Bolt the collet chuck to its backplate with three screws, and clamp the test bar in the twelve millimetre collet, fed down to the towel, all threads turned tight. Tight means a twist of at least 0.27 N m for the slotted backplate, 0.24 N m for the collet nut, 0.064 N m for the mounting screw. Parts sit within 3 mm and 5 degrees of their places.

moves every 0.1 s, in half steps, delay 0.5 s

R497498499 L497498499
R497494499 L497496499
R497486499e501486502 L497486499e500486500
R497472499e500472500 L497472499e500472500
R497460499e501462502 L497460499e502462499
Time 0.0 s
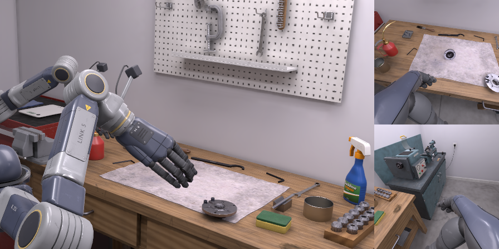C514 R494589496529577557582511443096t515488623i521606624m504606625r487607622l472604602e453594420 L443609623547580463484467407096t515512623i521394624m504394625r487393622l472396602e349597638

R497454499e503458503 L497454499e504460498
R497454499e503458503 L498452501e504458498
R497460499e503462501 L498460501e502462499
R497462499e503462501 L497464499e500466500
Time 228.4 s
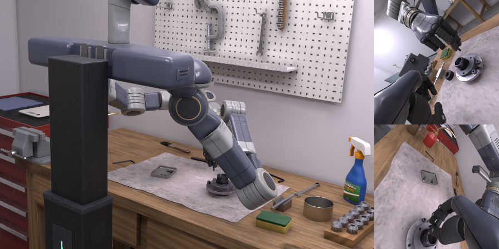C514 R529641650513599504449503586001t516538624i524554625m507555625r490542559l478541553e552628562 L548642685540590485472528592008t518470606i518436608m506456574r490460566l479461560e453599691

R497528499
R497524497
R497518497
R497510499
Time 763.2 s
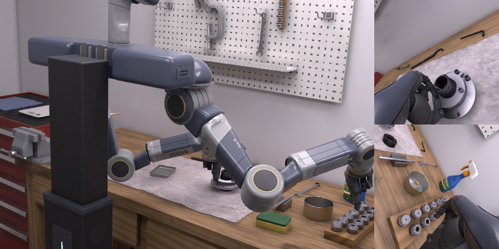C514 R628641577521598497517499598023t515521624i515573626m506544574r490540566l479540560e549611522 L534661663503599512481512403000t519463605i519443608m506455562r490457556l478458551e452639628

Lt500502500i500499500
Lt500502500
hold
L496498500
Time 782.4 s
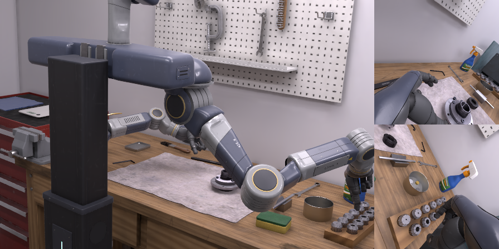C514 R628641577521598497517499598023t515521624i515573626m506544574r490540566l479540560e549611522 L525642690551548429419500442093t515507624i524399625m507399625r490460566l478461559e410631673

R497508499
R497522499498500501500
R495540498
R495550498
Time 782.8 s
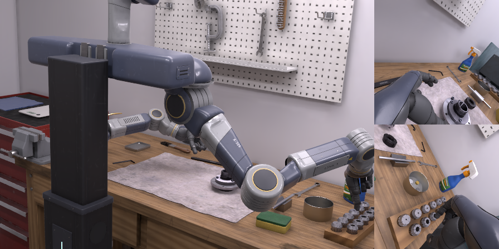C514 R628641577521598497517499598023t515521624i515573626m506544574r490540566l479540560e549611522 L525642690551547428418500442093t515507624i524399625m507399625r490460566l478461559e410632673

R496544495
R497528497
R495514498
R497502499
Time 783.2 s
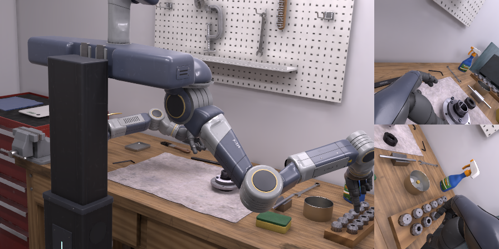C514 R628643577521598497517500598023t515521624i515573626m506544574r490540566l479540560e548612523 L525642690551547428418500442093t515507624i524399625m507399625r490460566l478461559e410632673

hold
hold
R497502499
R497510499
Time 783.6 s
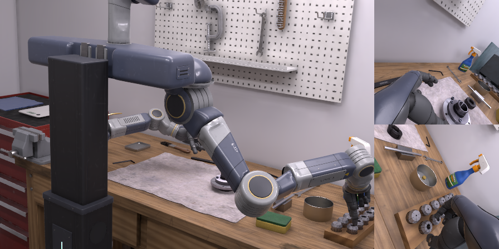C514 R628653577520598497517500598023t515521624i515573626m506544574r490540566l479540560e546616524 L525642690551547428418500442093t515507624i524399625m507399625r490460566l478461559e410631673

R496518500
R496520502
R498518501
R497512499
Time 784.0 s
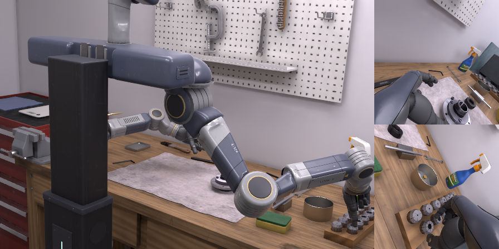C514 R628653576520598496517500598023t515521624i515573626m506544574r490540566l479540560e546616524 L525642690551547428418500442093t515507624i524399625m507399625r490460566l478461559e410631673

Re500496496
R497500499
hold
Rt500504500i500494499
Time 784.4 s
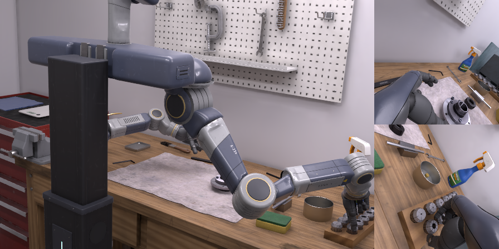C514 R628658577520598497517500598023t515521624i515573626m506544574r490540566l479540560e545618525 L525642690551547428418500442093t515507624i524399625m507399625r490460566l478461559e410631673

Rt500505500
Rt500505500i500494500
Rt500504500
Ri500498499
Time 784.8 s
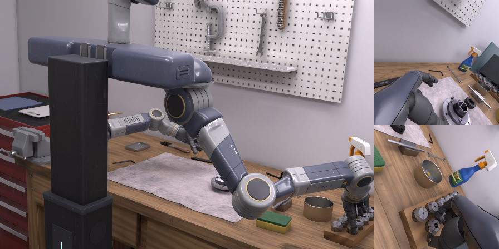C514 R628659576520598496518500598023t515521624i515573626m506544574r490540566l479540560e545618525 L525642690551547428418500442093t515507624i524399625m507399625r490460566l478461559e410632673

Rt501509498i501492497m500499498r500500498l500500498
Rt501515496i502485496m500500497r500500497
Rt501516496i502485496m500500497r500500497l501500497
Rt501516495i502484495m500500497r500500497
Rt501517495i502484495m500500497r500500497l501500498
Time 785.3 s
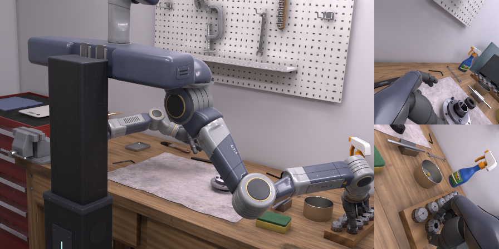C514 R628659577520598497517500598016t515525624i515568626m506544574r490540566l479540560e545618525 L525642690551547428418500442093t515507624i524399625m507399625r490460566l478461559e410632673

Rt502517495m500500497r500500497l500500498
Rm500500497r500500497l500500498
hold
Rm500500497r500501497l500501498
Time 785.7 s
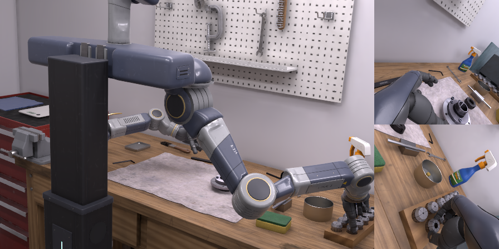C514 R628659576520598496518500598013t515527624i515566625m507544571r490540563l479540557e545618525 L525642690551547428418500442093t515507624i524399625m507399625r490460566l478461559e410632673

R496494500
R496488500m500500497l500501498
R497478499
R498472501m500501498r499501499l500501499
R493462505
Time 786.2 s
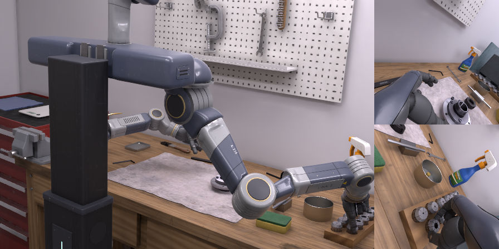C514 R628659576520598496517500598013t515527624i515566625m507544567r491540559l479540554e545618525 L525642690551547428418500442093t515507624i524399625m507399625r490460566l478461559e410632673

R489454509
R481448516t501515496r500502499l500500499
R472446527
R459452538e501492493
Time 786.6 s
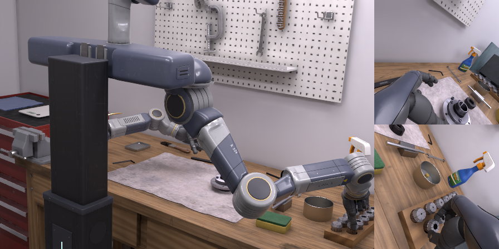C514 R628656576520598496518500598011t515528624i515565625m507544564r491541557l479541552e545617525 L525642690551547428418500442093t515507624i524399625m507399625r490460566l478461559e410632673

R449462549e498498494
R440476559e494508502
R433486568500500500500
R428490572
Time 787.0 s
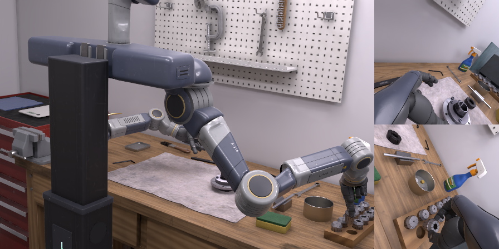C514 R625647579521598496517500598012t515528624i515565625m507545563r490543556l478542551e546615523 L525642690551547428418500442093t515507624i524399625m507399625r490460566l478461559e410632673

R426492573
R426492573e505512517
R426492573e511508521
R426492573e516508528
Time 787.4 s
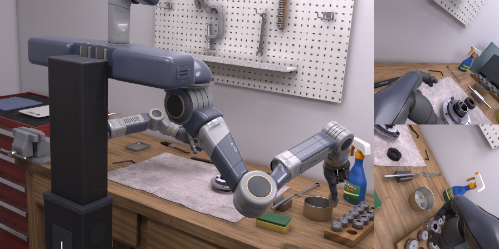C514 R612640593521598496518500598012t515528624i515565625m507545563r490543556l478542551e544616523 L525642690551547428418500442093t515507624i524399625m507399625r490460566l478461559e410632673

R426492573e520508533
R426494573e525506540
R426492573
R426492573
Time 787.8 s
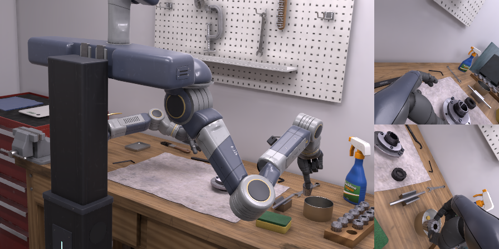C514 R596638610521598496518500598012t515528624i515565625m507545563r490543556l478542551e545620527 L525642690551547428418500442093t515507624i524399625m507399625r490460566l478461559e410632673

R426492573
R428494572
R428494572e535492574
R428496572e531490580
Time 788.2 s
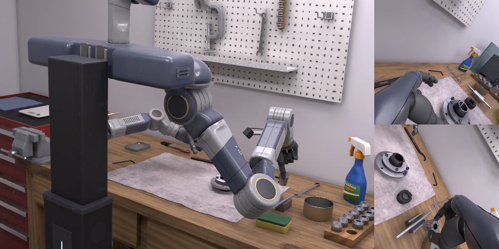C514 R582637624521598496518500598012t515528624i515565625m507545563r490543556l478542551e548621533 L525642690551547428418500442093t515507624i524399625m507399625r490460566l478461559e410632673

R427500571e523492583
R429506570
R432512566
R444516553
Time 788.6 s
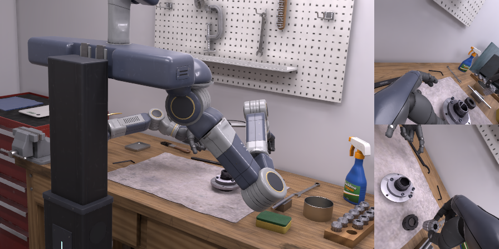C514 R564636643521598496518500598012t515528624i515565625m507545563r490543556l478542551e557621550 L524642690551547428418500442093t515507624i524399625m507399625r490460566l478461559e410632673

R459518538
R476514521
R489510509
hold
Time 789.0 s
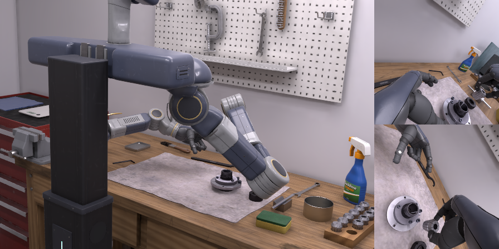C514 R551637657521598496518501598012t515528624i515565625m507545563r490543556l478542551e560620564 L524642690551547428418500442093t515507624i524399625m507399625r490460566l478461559e410632673

hold
hold
hold
hold
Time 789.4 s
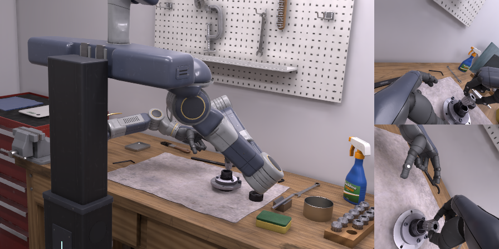C514 R543641664521598496518501598012t515528624i515565625m507545563r490543556l478542551e559621575 L524642690551547428418500442093t515507624i524399625m507399625r490460566l478461559e410632673

R498498496
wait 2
R499498498
hold
R499498498498500501500
R497498499494500500500
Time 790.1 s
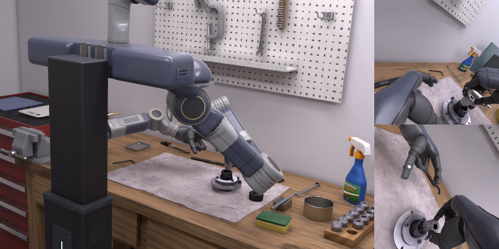C514 R543641665521598496517500598012t515528624i515565625m507545563r490543556l478542551e558622575 L524642690551547428418500442093t515507624i524399625m507399625r490460566l478461559e410632673

R496498502489500500500
R494500502484500502500
R494500502482500503500e513472538
R496502502486500502500
R497506499492500501500
R497510497
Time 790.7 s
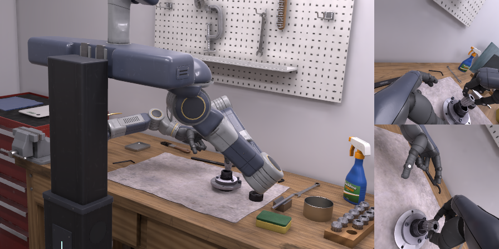C514 R543641664520598494517502598012t515528624i515565625m507545563r490543556l478542551e559621576 L524642690551547428418500442093t515507624i524399625m507399625r490460566l478461559e410632673

R497514497
R499518498
R499520498
R499518498
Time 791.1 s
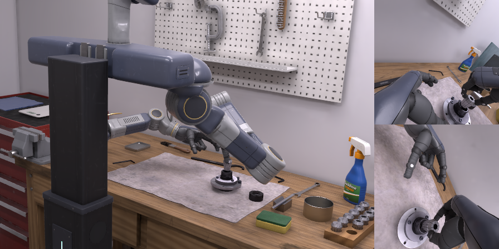C514 R542642665519597482517515597012t515528624i515565625m507545563r490543556l478542551e561616583 L524642690551547428418500442093t515507624i524399625m507399625r490460566l478461559e410632673

R499516498
hold
hold
hold
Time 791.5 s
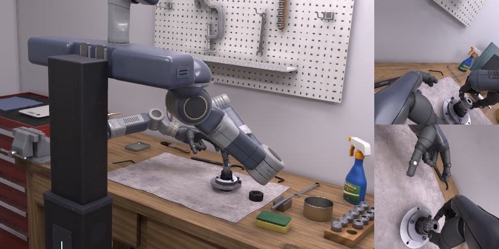C514 R542645665518596481517516597012t515528624i515565625m507545563r490543556l478542551e560618582 L524642690551547428418500442093t515507624i524399625m507399625r490460566l478461559e410632673

R499500498t501519494i504480494
R499504498t501515496i503485496
Rt500505499i500495499
R498504496t501499500i499501500
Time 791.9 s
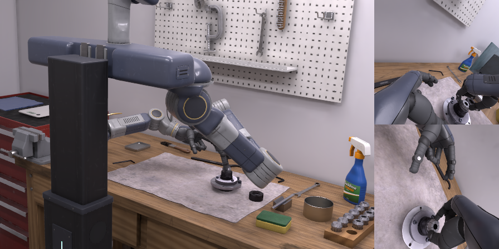C514 R542649665518596481517516597012t515528624i515565625m507545563r490543556l478542551e559619581 L524642690551547428418500442093t515507624i524399625m507399625r490460566l478461559e410632673

Rt501498500i499503500
Rt501497500i500504500
R501502497t500495500i500505500
R503494497i500506500m500499503r500499502l500499501
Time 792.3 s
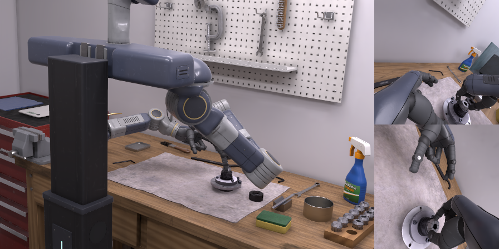C514 R542649665519596481517515597012t514528624i516565625m507545563r490543556l478542551e559620581 L524642690551547428418500442093t515507624i524399625m507399625r490460566l478461559e410632673

R509470490t500489500i500517500m500499507r500496504l501498505
R516444485t500482500i500521500m500498507r500499505l500499504
R516438485i500515500m500500506r500499503l501498504
R512448487m500500505r500501504l501499504e520472507
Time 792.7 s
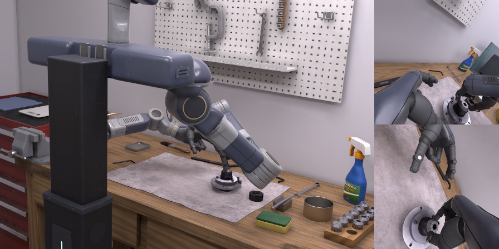C514 R542649665519596481517515597016t515525624i515566624m507545563r490543556l478542551e558620581 L524642690551547428418500442093t515507624i524399625m507399625r490460566l478461559e410632673

R506470493l501500504
Rr500501503
Rr500500502
Ri500500501l500500501
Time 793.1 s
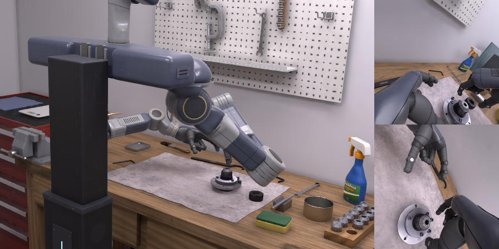C514 R545642663519596481517515597039t515510624i515587625m507543570r490541560l478540555e560618581 L524642690551547428418500442093t515507624i524399625m507399625r490460566l478461559e410632673

hold
Rt500498501i501502501m499500505
Rt500493501i503508500m498505522
Rt500488500i506510500m498527543r500499501
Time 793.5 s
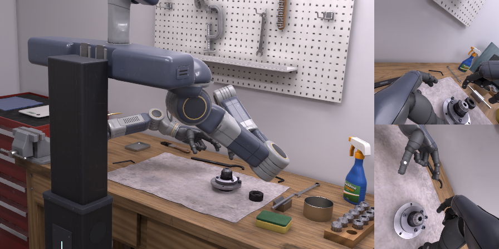C514 R546636662518596481517516597047t515504624i515590625m507543574r490541565l479539559e563614581 L524642690551547428418500442093t515507624i524399625m507399625r490460566l478461559e410632673

Rt500487498i506512498m501552543
Rt500491498i504508499m501550526
Ri503505499m501536507
Rm501517500
hold
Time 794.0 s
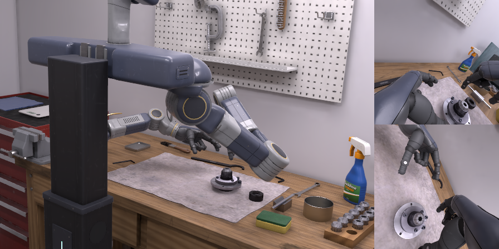C514 R546636662518596481517516597056t515499625i517596626m505545590r490541565l479539560e563614582 L524642690551547428418500442093t515507624i524399625m507399625r490460566l478461559e410632673

hold
R498498496t500502501i500499501m500499500
R502490495500496500500t500514502i500491502m500491500
R506482493501490502500t500516501i500487501m500488500
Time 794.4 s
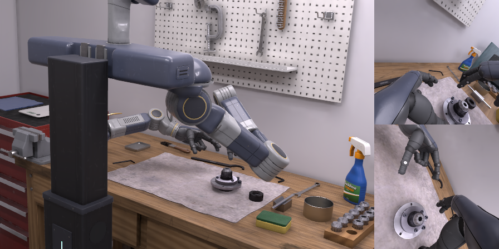C514 R546636662518596481517516597096t515489623i523606624m506599626r490540566l479539560e563614582 L524642690551547428418500442093t515507624i524399625m507399625r490460566l478461559e410632673

R511468489502482504500i500487500m500489500
R515458483502476506500t500509500i500490500m500488500
R521456476501470508500t500506500i500496500m500489500
R529460471501468508500i500495500m500495500
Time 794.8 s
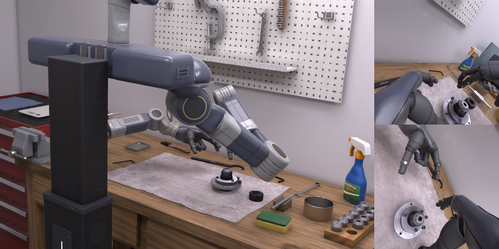C514 R546636661518596481517516597096t515489623i524604625m507605625r490540566l479539560e563614581 L524642690551547428418500442093t515507624i524399625m507399625r490460566l478461559e410632673

R538472465502466510500m500497500
R544486460502466510500i500501500m500499500
R544500460501466508500t500507500i500499500m500495499r500500499l500500499
R541512462501466508500t500499500i500500499m500499500r499500500l500499500
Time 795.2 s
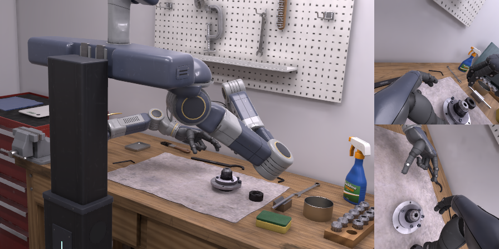C514 R549628658517597485498515599064t515508625i524588626m507587626r490540566l479539560e566611577 L524642690551547428418500442093t515507624i524399625m507399625r490460566l478461559e410632673

R531528470502466510500t500506500i500495500m500497500r500500499l500500499e490512465
R523542478504466509500t500497500i500499500m500502500r500500501l501500500e488514475
R516554485503466507500t500498500
R510562487501466508500l500500501
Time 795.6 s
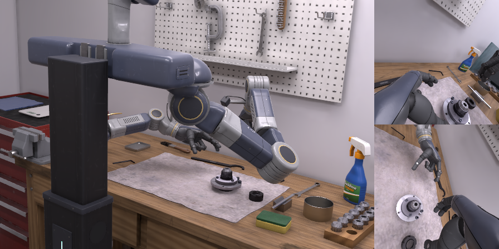C514 R557624652514599491475513596061t515510624i524586626m507584625r490540566l479539560e567611569 L524642690551547428418500442093t515507624i524399625m507399625r490460566l478461559e410632673

R509564490501464508500
R509564490503466507500
R507558491503468507500
R505550491502472506500
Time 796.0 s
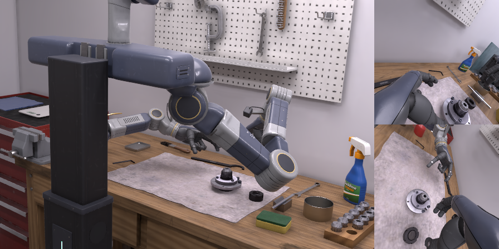C514 R564632646509600496450508586056t515512625i524583625m507583625r490540566l479539559e565614562 L524642690551547428418500442093t515507624i524399625m507399625r490460566l478461559e410631673

R504536494502480504500
R503522497501488502500
R499508498
hold
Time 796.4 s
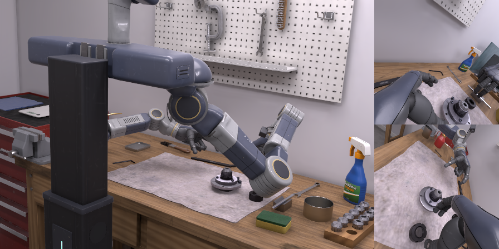C514 R566646644503600499429503570059t515510625i524584625m507584625r490540566l478539560e561618561 L524642690551547428418500442093t515507624i524399625m507399625r490460566l478461559e410632673

R499498498500500500500
R499498498
R497500499
R497514499
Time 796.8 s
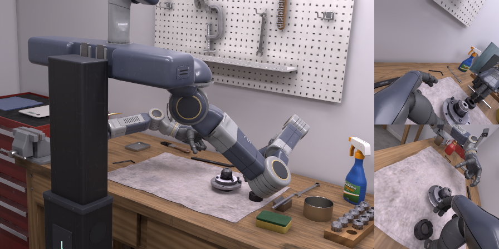C514 R567653643500600500420500560059t515510625i524584625m507584625r490540566l478539560e561619563 L524642690551547428418500442093t515507624i524399625m507399625r490460566l478461559e410632673

R498530496e497504497
R498542496
R497548497t500504500i500496500m500496500
R497538497t500506500i500493500m500492500
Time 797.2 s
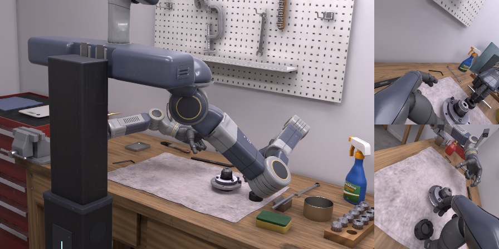C514 R567653643500600500420500560059t515510625i524584625m507584625r490540566l478539560e561619563 L524642690551547428418500442093t515507624i524399625m507399625r490460566l478461559e410632673

R499522498t501511499i500495500m500495500r500500499l501500499
R497508499t500502500l501500500
Ri500498500m500499500
Rt501515498i499491499m499491498r500500499l500500499
